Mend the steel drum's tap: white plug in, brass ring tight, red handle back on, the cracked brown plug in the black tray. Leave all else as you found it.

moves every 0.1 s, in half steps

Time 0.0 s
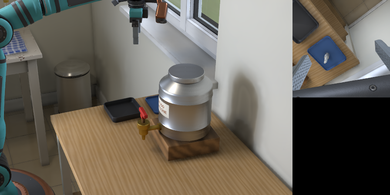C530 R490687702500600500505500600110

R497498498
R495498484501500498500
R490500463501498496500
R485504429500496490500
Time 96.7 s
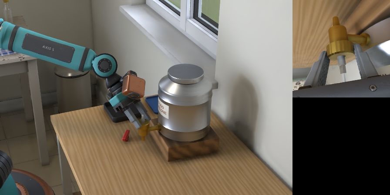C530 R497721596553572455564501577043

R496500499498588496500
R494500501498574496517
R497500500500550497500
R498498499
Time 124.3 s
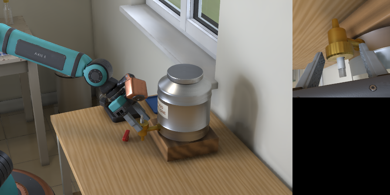C530 R497723597565572474536501593060

R499494502500444497500
R499494504500442497500
R499496504501438498500
R499496504501432498500
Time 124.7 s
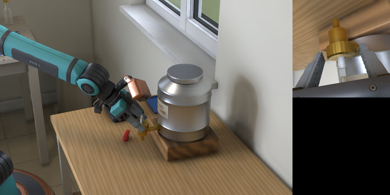C530 R497723597569572499502500600060

R501494506501424498500
R500494507502410497500
R498494509502396497500
R497494508502384497500
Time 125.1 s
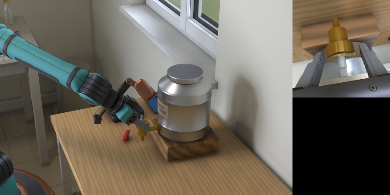C530 R497722598564572526462500593060

R495496506502380497500
R494496505502392497500
R492496504503410500500
R492496504503440500500
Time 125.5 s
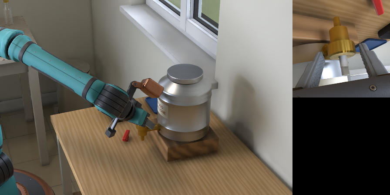C530 R497722599537571560415501552060

hold
hold
hold
hold
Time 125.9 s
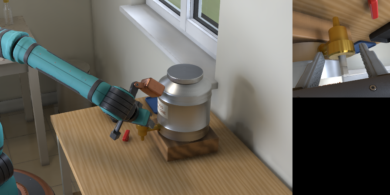C530 R496722599531570564410500544060

hold
R497498500499502502460
R497498500499504502460
R496498502499518502460
R496498502500538500460
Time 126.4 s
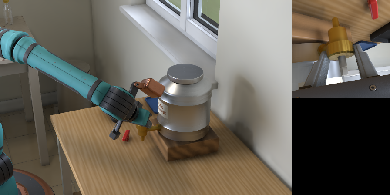C530 R496722598532571563411500546042

R496498502498566499490
R497496500500590500490
R498496499499606502490
R498494499500612500500
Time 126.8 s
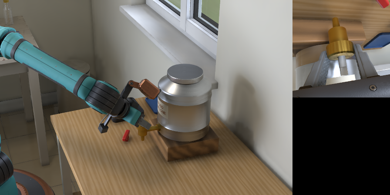C530 R497722598552571548432500573042

R500492500500606500500
R501492498500596500500
R501492498500584500500
R503494500500574500500
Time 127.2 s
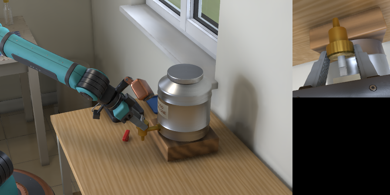C530 R497722597569572509487500599042

R502494501500568497500
R502494501500562497500
R500494500500558497500
R501494498500556497500
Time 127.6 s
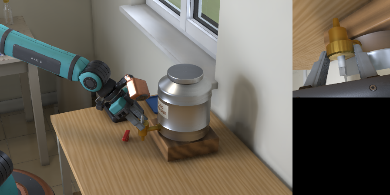C530 R497722597567572484523501597042

R501494498500558497500
R502492497500562497500
R502490497500566497500
R501492498498578496500
